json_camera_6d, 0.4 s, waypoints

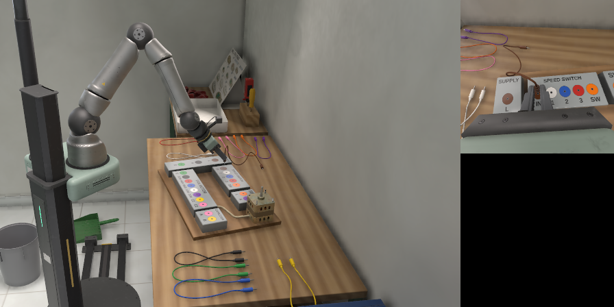R -31 10 1911, 56 62 56, 36 42 -83, 11. Base. Camera 1805, 5 -90 -43
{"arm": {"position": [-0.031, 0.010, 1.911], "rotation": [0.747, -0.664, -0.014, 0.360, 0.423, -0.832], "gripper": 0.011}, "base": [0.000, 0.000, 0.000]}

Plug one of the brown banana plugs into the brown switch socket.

{"arm": {"position": [-0.033, 0.014, 1.913], "rotation": [0.747, -0.664, -0.014, 0.361, 0.423, -0.831], "gripper": 0.000}, "base": [0.000, 0.000, 0.000]}
